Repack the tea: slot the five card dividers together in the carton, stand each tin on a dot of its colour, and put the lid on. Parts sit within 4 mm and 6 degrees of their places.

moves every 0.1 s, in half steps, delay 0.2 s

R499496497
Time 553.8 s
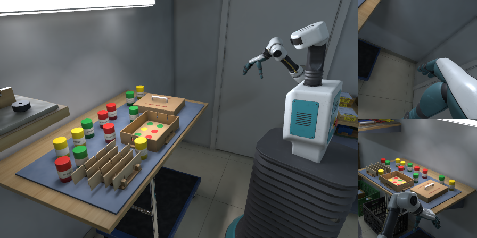C527 R623608620500600500424500565096t515488623i521606624m504606625r487607622l472604602e700613589

hold
Ri501500500r500489501l500498501
Ri502500500m501500500r500458494l502476507
Rm502500500r502436467l506446496
Rm502500500r503448447l507438468
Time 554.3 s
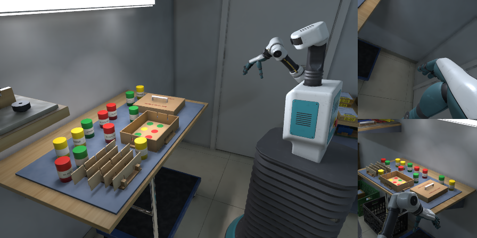C527 R623608620500600500424500564096t515488623i522605624m504606625r487600622l472603603e700612589

Ri501500500r502476456l504462454
Rl502488462
Rl500500484
Rr500501495l501500494
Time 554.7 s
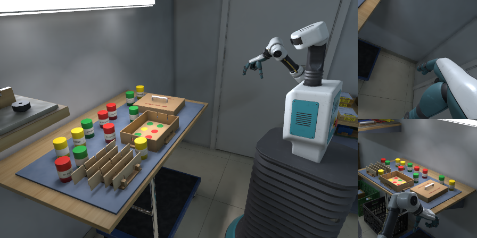C527 R623608620500600500424500565096t515488623i523605624m506606625r490539572l478538570e700612589

R497490496r500500498l500500498
R497482496r500500498e496496500
R497470496r500500498e492486498
R502458496502500501500r500500498e490478497
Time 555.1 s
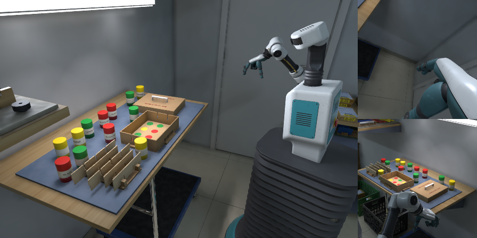C527 R623607620500600500424500564096t515488623i524605624m506606625r490540568l479539560e700613589

R500452496e472486502
R499446497e458488503
R496446498e464480500
R497454496e479472496
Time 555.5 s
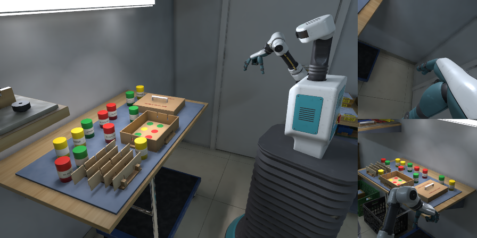C527 R623599619499600501424499564096t515488623i524605624m506606625r490540566l478539560e696611589

R499456497e488470494
R499458497e490468493
R497458496e490466493
R499454497e489464495
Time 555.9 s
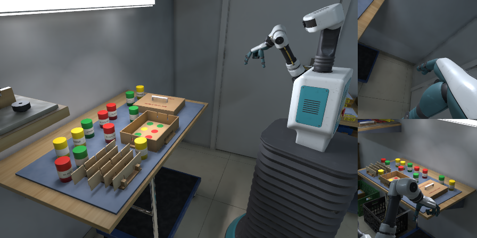C527 R623589619499600501424499564096t515488623i524605624m506606625r490540566l478539560e689606589

R499454497e489466495
R499456497e491466495
R497460496e496466494
R497462496e501464494
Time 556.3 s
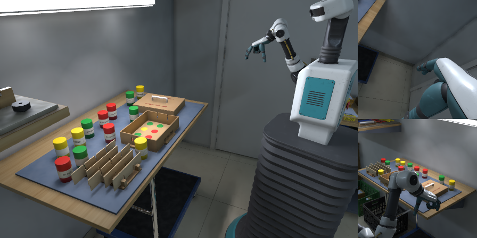C527 R623581620499600501424499564096t515488623i524605624m506606625r490540566l478539560e685599588

R499458497e498462495
R499460497e500464496
R499460497e498464495
R496462498e500464496
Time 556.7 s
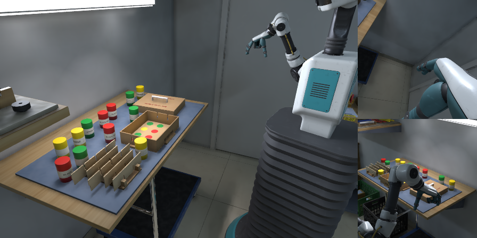C527 R623573620499600501424499564096t515488623i524605624m506606625r490540566l478539560e683593587

R499460497e503460495
R499462497e505462496
R499462497e502464496
R497464496e502464496
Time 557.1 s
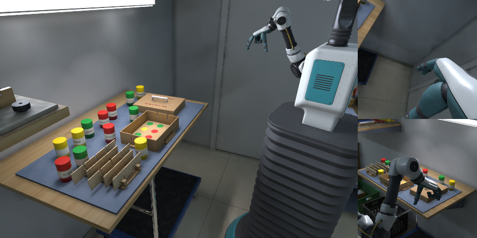C527 R623566620499600501424499564096t515488623i524605624m506606625r490540566l478539560e681586587

R497462496e504462497
R497462496e506462496
R499464497e506462496
R499468497498500499500e511464496
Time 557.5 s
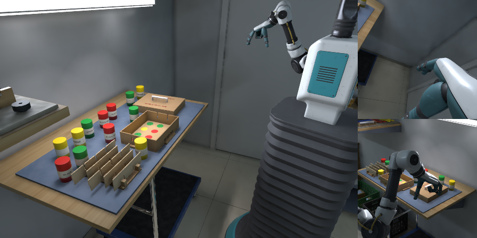C527 R623559620499600501424499564096t515488623i524605624m506606625r490540566l478539560e680579586

R499476497e518468496
Re518480496
hold
hold
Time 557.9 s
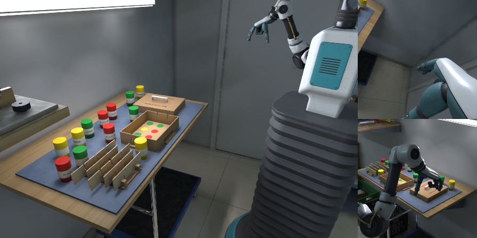C527 R623554620500600500424500564096t515488623i524605624m506606625r490540566l478539560e680572586

hold
hold
hold
R498496499
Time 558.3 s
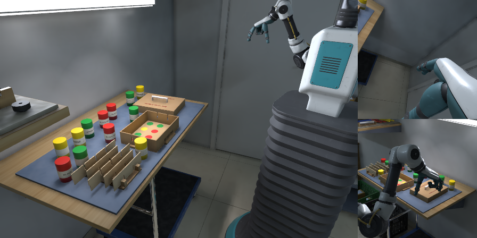C527 R623554620500600500424500564096t515488623i524605624m506606625r490540566l478539560e681572585

R492500507501502503500
R482510522499506506500
R471522539498512508500
R459538553497516510500
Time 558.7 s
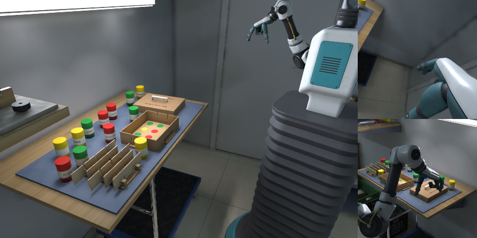C527 R622555621498600500424499565096t515488623i524605624m506606625r490540566l478539560e681572585

R453554561497520510500
R451570565499522506500
R451584561501522503500
R454592551501520498500
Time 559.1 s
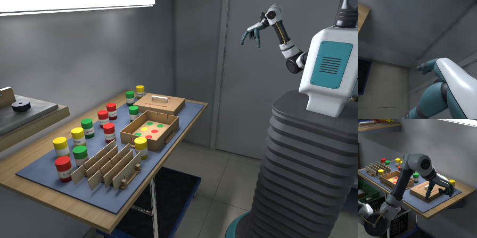C527 R614564633492600498433496574096t515488623i524605624m506606625r490540566l478539560e672578583

R459596537502518492500
R464588527504514488500
R470576514504510488500
R479554505503506490500
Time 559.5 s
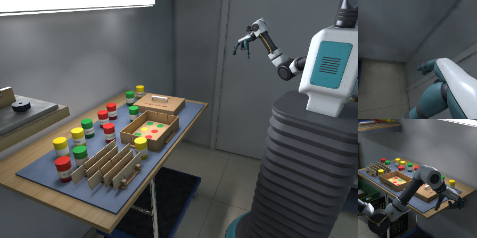C527 R605583643494600498443498582096t515488623i524605624m506606625r490540566l478539560e659587576

R487530500503504495500
hold
R499498497
hold
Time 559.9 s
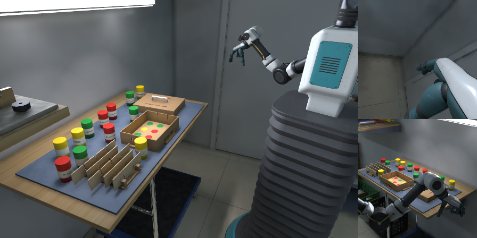C527 R601594645500600500446500584096t515488623i524605624m506606625r490540566l478539560e652591571

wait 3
R501492494
R499490493
R501492494
hold
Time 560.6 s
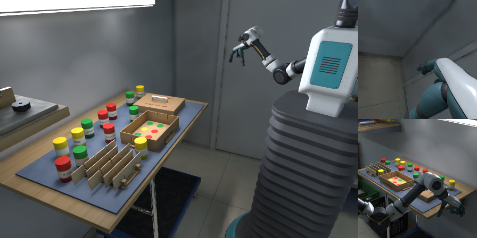C527 R601594645500600500446500584096t515488623i524605624m506606625r490540566l478539560e652591571

hold
hold
B500501500
B500506501
B501512503
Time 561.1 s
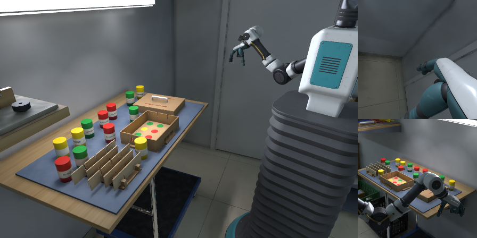C527 R601593645500600500446500584096t515488623i524605624m506606625r490540566l478539560e652591571

R495494493501500498500 B502519505
B502525506
B502531507
B502537509
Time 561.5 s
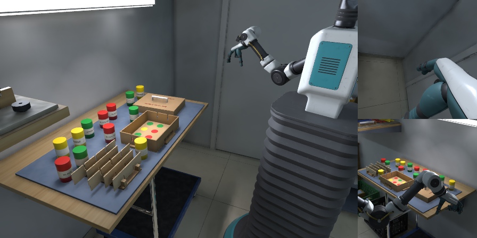C527 R595593640500600500445500584096t515488623i524605624m506606625r490540566l478539560e647591567

B503542511
B503547512
B503552512
B504556513
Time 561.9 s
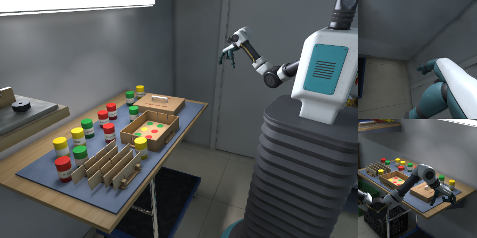C527 R579593626500600500443500582096t515488623i524605624m506606625r490540566l478539560e633591556

B504560515
B504563516
R502496496 B504567516
B504569517
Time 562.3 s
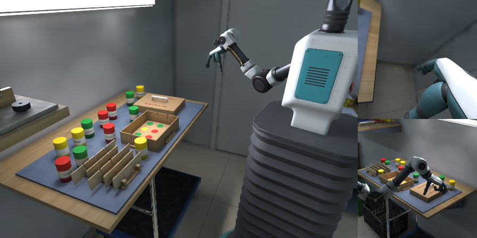C527 R555593605500600500440500580096t515488623i524605624m506606625r490540566l478539560e614591538

B504571518
B504572518
B505574518
B505574518
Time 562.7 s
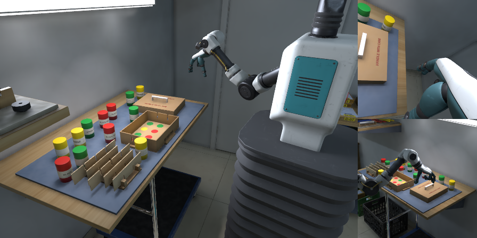C527 R528593578500600500436500577096t515488623i524605624m506606625r490540566l478539560e590591515

B505574518
B504573517
B504570517
B504569517
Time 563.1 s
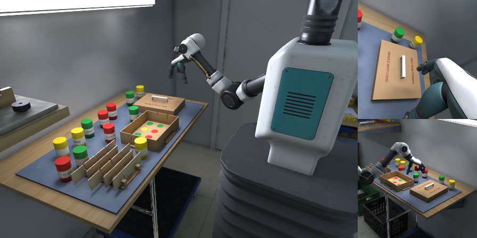C527 R500593548500600500432500573096t515488623i524605624m506606625r490540566l478539560e566591488

B504567517
B504563515
B504560515
B503557514
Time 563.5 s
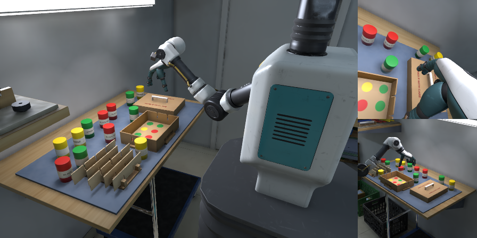C527 R477593519500600500428500569096t515488623i524605624m506606625r490540566l478539560e545591463

B503553513
B503547511
B503541510
B502536509
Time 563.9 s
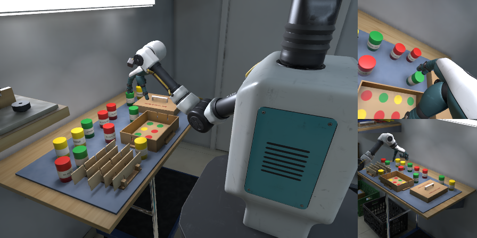C527 R458593495500600500425500566096t515488623i524605624m506606625r490540566l478539560e529591440

B502530507
B502525506
B502519505
B501513503
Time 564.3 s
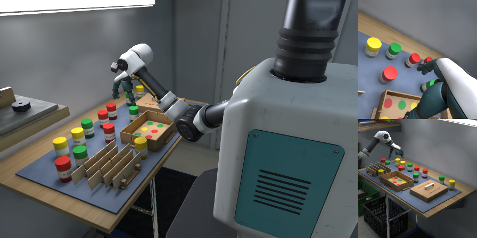C527 R448593480500600500424500565096t515488623i524605624m506606625r490540566l478539560e519591426

hold
hold
hold
hold
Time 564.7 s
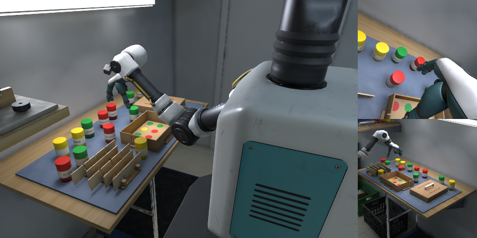C527 R444593475500600500423500564096t515488623i524605624m506606625r490540566l478539560e515591420

hold
hold
hold
hold
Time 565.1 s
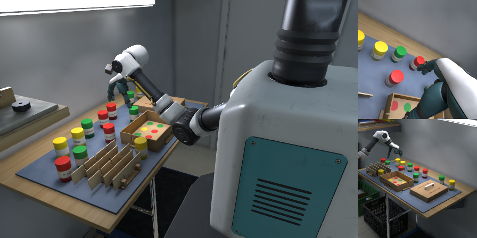C527 R445593475500600500423500564096t515488623i524605624m506606625r490540566l478539560e515591420

hold
hold
hold
R495508484500496500500t500502501i500497501m500498500
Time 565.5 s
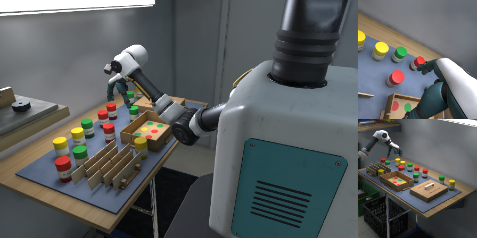C527 R445593475500600500423500564096t515488623i524605624m506606625r490540566l478539560e515591420

R489520470500494500500t500512501i500485501m500488500
R485530459500492500500t500511501
R485532459500490500500t500513501i500489500m500488500
R485532459500490500500t500512500i500490500m500488500
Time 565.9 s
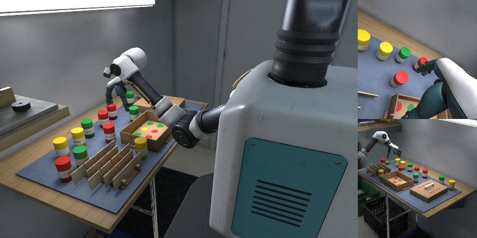C527 R443596472500600500421500562088t515495624i524596626m506599625r490540566l478539560e515592418

R484532461500490500500t500512500i500489500m500488500
R485532459500490500500t500511500i500489500m500488500
R485532459500490500500t500511500i500489500m500488500
R485532459502492501500t500510500i500488500m500488500
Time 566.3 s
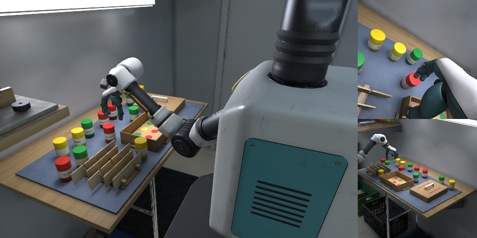C527 R440604464500600500417500556059t515509625i524582626m506584625r490540566l478539560e514597413

R484532461500492500500t500509500i500488500m500488500
R485532459500490500500t500510500i500494500m500495500
R484530461500490500500t500509500i500496500m500495500
R485532459500490500500t500504500m500496500
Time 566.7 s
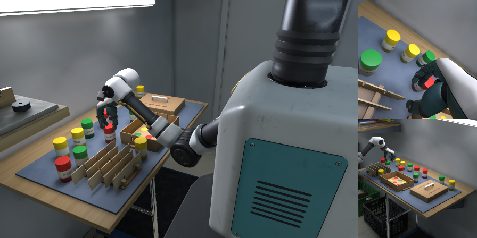C527 R436611456500600500414500551033t515521625i524568626m506570626r490540566l478539560e514602406

R484532461500490500500t500501499i500497499m500498499
R485532459500490500500t500507498i500495499m500495499r500501498l501501499
R485532459500490500500t500501500i500500499m500499500r500501500l501500500
R486530461499492502500i500502500
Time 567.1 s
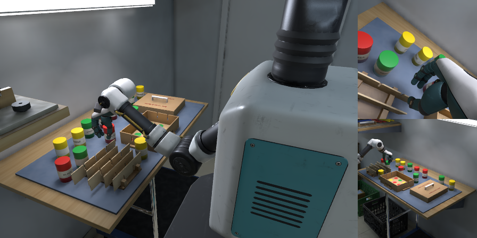C527 R433618449500600500410500545023t515527624i524565625m506566625r490540566l478539560e513605400

R487528464499492502500r500500501
R492516476
hold
R501496498
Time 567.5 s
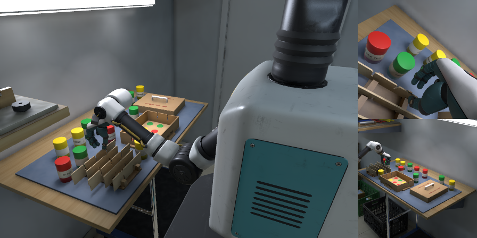C527 R430625441500600499408500539022t515528624i524565625m506565625r490540566l479539560e513607393

hold
hold
hold
R501510498t500506500i500496500m500495500
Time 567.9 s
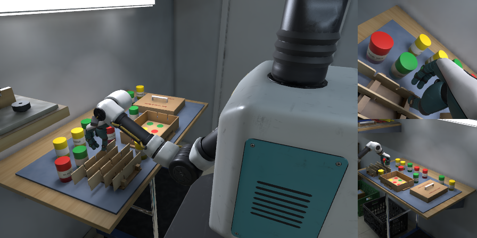C527 R430625441500600499408500539022t515528624i524566625m506565625r490540566l479539560e513607392

R501524498
R501530498t500506500m500495500
R501524498503500499500t500505500i500496500m500495500
R502514496t500505500i500496500m500495500
Rt500505500i500496500m500495500
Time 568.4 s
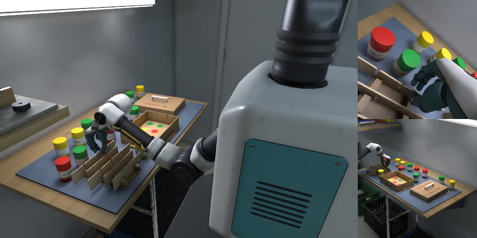C527 R429629441500600500408500539013t515533625i524562625m506560625r490540566l479539560e514608392

Rt500505500i500496500m500495500
Rt500505500i500496500m500495500
Rt500500499i500496500m500500499
Rt500500499i500495500m500500499
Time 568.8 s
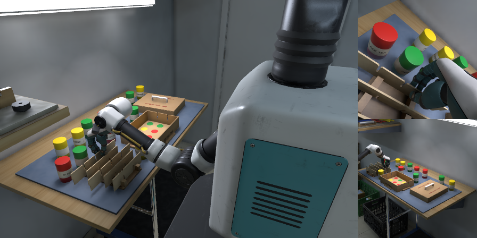C527 R430632441500600501408500539003t515539625i524557625m506555626r490540566l479539560e515609391

Ri500495500
Rt500509498i499499499m500495499r500500499l500500499
Rt501515496i499498498m500493498r500500497l500500498
Rt502519494i498496497m500492497l501500497
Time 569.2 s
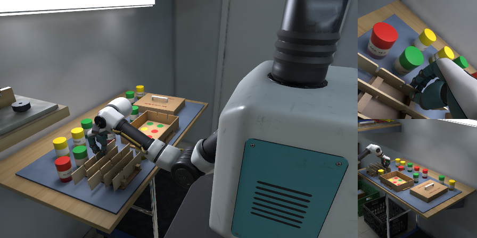C527 R430632441500600501408500539001t515537625i524553626m506555625r490540566l479539560e515609391

Rt502516494i498494497m499492496r500500497
R501484498r500500497l501501497
R501462498r500500497
R503434504i499494498r500500497l500500498
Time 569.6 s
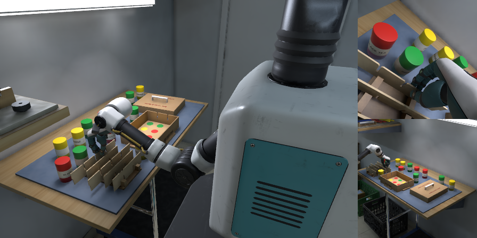C527 R430632441500600501408500539000t515541624i523554625m507554626r490540563l479539557e515609391

R508414511m500491495r500500497l500500498
R520424531
R540456563499500502500t501514495i499492497r500501497l500501498
R553486585
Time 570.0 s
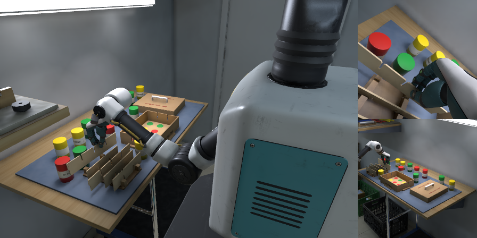C527 R430621442500600501408500539000t515541624i523555625m506553626r490540560l479539554e512606394

R560498593501500503500
R558498593i498493497r500501499l500501499
R558496590501500503500
R556496589
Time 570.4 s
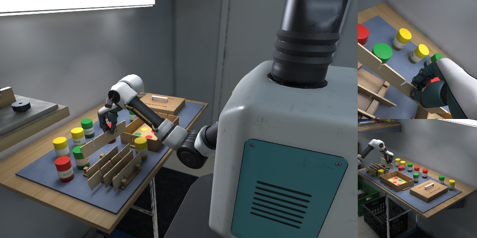C527 R439616458499600501408499539000t516541624i524555625m507553625r490541557l479540552e521604409

R556496589501500503500r499501499l500501499
R557496592
R558496593
R558496593501500503500
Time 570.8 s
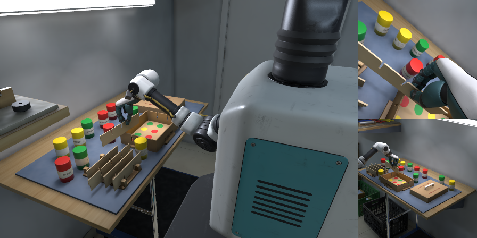C527 R451616477498600501408498539000t516541624i523555625m507553625r490542557l478541551e534598424

R558496590
R551496580
R543496566504502502500
R527496543
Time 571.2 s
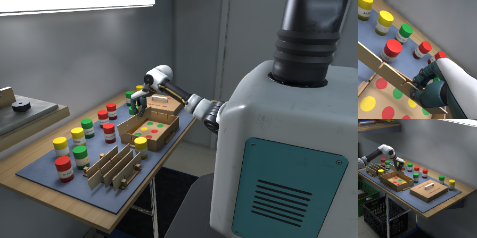C527 R462616496497600501408497539000t516541624i523555625m507553625r490542556l478542551e542589434

R513496518502500501500
hold
hold
hold
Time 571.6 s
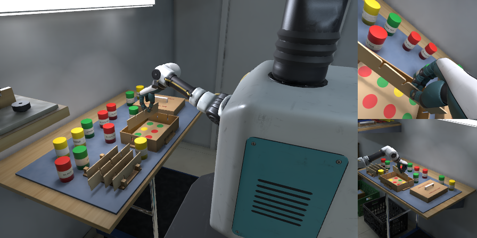C527 R468616507496600502408495539000t516541624i523555625m507553625r490542556l478542551e544585437

R504498493505492498500
R505500491511484496500
R505504491511484496500t500514495i499494498m498491495r500501500
R502510492507490499500
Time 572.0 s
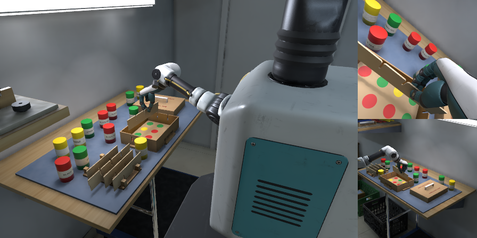C527 R468616506496600503407495537000t516541624i523555625m507553625r490542556l478542551e544585437

R501522494503496499500
R500532496
R501536498
R501534498
